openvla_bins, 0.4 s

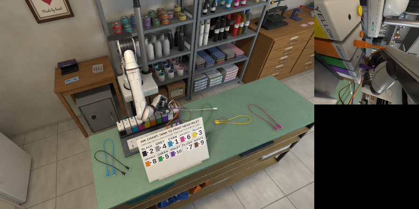R 92 25 1314, 86 18 49, -23 -71 67, 0, tips 22 53 155, 26 80 158, 9 64 89, -14 61 79, -31 59 72. Base. Camera 1960, -7 -68 -73

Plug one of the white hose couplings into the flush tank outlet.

128 128 128 128 128 128 0 128 128 128 128 128 128 128 128 128 128 128 128 128 128 128 128 128 128
